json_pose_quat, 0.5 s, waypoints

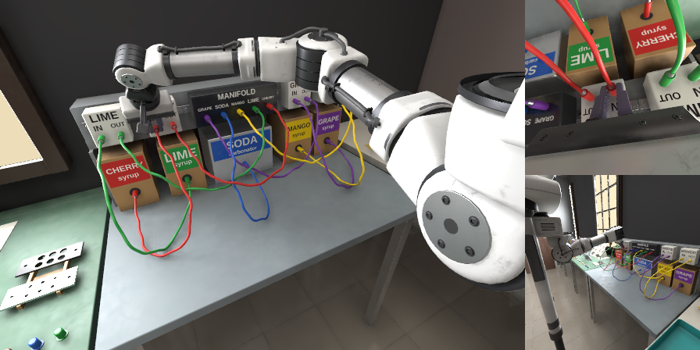R 901 259 263, 63 -2 -77, 3 100 -1, 14. Base. Camera 184 253 499, 77 -34 -54, -43 -90 -5
{"arm": {"position": [0.901, 0.259, 0.263], "rotation": [0.336, 0.011, 0.942, -0.007], "gripper": 0.014}, "base": [0.000, 0.000, 0.000]}

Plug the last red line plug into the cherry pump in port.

{"arm": {"position": [0.921, 0.259, 0.262], "rotation": [0.320, 0.008, 0.948, -0.005], "gripper": 0.000}}
